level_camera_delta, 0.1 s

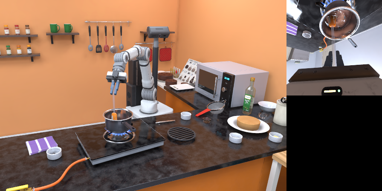R -158 425 1264, -13 72 -68, 98 0 -19, 11. Base. Camera 740, 1 33 94, 100 -2 0

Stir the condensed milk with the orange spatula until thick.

R496500461499501501489
